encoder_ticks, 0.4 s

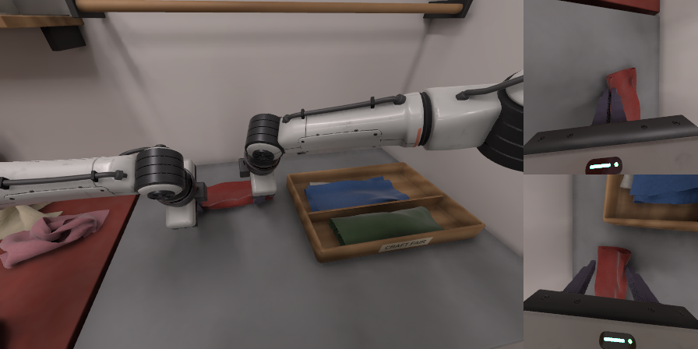R joints 107 10 -111 86 76 -61 -16, 597 16 39, 53 9 -84, -83 -13 -54, 71. L joints 93 41 -97 115 56 -82 -3, 536 168 18, 54 9 -84, 83 13 55, 5. Torso joints 207. Base. Camera 157 0 411, 80 0 -60, 0 -100 0
3265,2157,784,3028,2913,1352,1871,71,3103,2509,949,3360,2689,1111,2019,5,207,0,0,2048

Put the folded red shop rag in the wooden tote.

3262,2160,784,3042,2895,1351,1887,63,3103,2509,948,3358,2690,1111,2019,5,207,0,0,2048
